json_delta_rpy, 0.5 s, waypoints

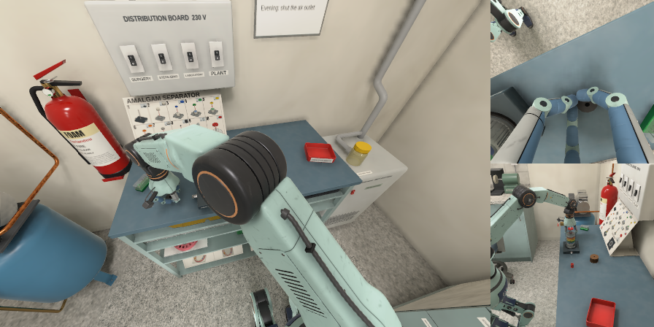R 445 395 25, 0 0 -100, 77 63 0, 7, tips 0 2 142, 14 8 143, -15 9 142. Base. Head -11 46. Camera 60 194 573, 68 -14 -72, -20 -98 0

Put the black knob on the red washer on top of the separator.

{"arm": {"position": {"x": -0.1, "y": -0.1, "z": 27.6}, "rotation": {"roll": 0.0, "pitch": 0.0, "yaw": -0.9}, "grip": 0.07, "thumb": {"thumb_x": 0.0, "thumb_y": -6.0, "thumb_z": 4.0}, "index": {"index_x": -0.9, "index_y": -0.7, "index_z": 4.2}, "middle": {"middle_x": -0.1, "middle_y": 0.3, "middle_z": 4.1}}, "base": {"forward": -0.1, "left": 0.4, "turn_left": 0.0}, "head": {"pan": -0.2, "tilt": 0.0}}
